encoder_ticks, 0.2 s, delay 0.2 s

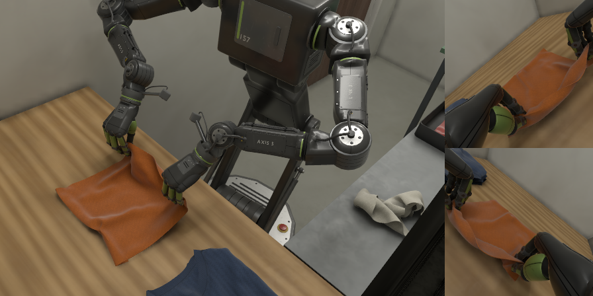R joints 49 54 -73 118 29 -61 69, 462 -173 73, 2 13 -99, 100 7 3, 0, tips 16 41 125, 22 51 126, 5 48 126, -12 47 122, -28 49 109. L joints 68 32 -92 102 38 -54 63, 497 30 74, -2 -10 -100, -92 39 -2, 0, tips 15 -40 125, 22 -51 126, 7 -51 127, -13 -47 122, -28 -49 109. Torso joints 445. Base. Camera 1126 504 964, -65 -36 -67, -57 81 11
2603,2665,1218,3385,2376,1356,2836,0,16,41,125,22,51,126,5,48,126,-12,47,122,-28,49,109,2826,2415,999,3207,2480,1432,2769,0,15,-40,125,22,-51,126,7,-51,127,-13,-47,122,-28,-49,109,445,0,0,2048

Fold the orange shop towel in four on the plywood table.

2565,2670,1185,3413,2313,1355,2885,0,20,78,105,19,30,116,5,37,120,-12,47,122,-28,49,109,2780,2434,988,3247,2420,1423,2805,0,20,-76,106,19,-30,116,5,-39,120,-13,-47,122,-28,-49,109,445,0,0,2048
